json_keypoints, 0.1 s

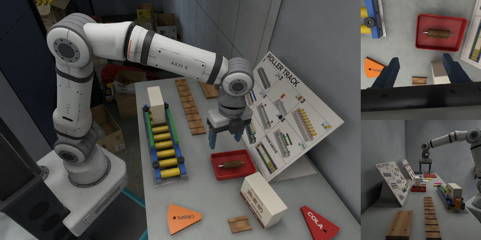R 282 -451 178, 1 0 -100, 80 -60 1, 74. Base. Camera -152 -588 683, 60 41 -69, 56 -83 -1
{"arm": {"points": [280.7, -450.5, 298.4, 244.1, -422.6, 178.0, 319.5, -478.4, 178.8]}, "base": [0.0, 0.0, 0.000]}

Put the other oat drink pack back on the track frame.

{"arm": {"points": [267.8, -502.6, 293.2, 229.9, -476.0, 173.0, 306.3, -530.5, 173.5]}, "base": [0.1, -0.1, 0.001]}
